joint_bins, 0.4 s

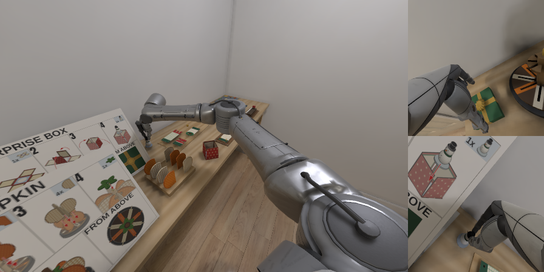R joints 84 37 -77 71 77 -50 24, 834 -77 82, 0 0 -100, 85 52 0, 3, tips 16 35 134, 17 60 135, 7 47 77, -11 44 69. L joints 112 107 -131 104 -112 45 -117, 513 581 59, 0 0 -100, -83 -56 0, 68, tips 9 6 134, 16 -108 135, 6 -47 80, -11 -44 71. Torso joints 555. Base. Camera 133 -42 513, 72 -41 -56, -50 -87 0

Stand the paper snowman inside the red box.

147 161 126 173 115 99 194 1 128 126 129 127 130 129 128 128 126 128 129 126 128 128 128 128 128 128 128 167 128 128 128 128 128 128 128 128 128 128 128 128 128 128 128 128
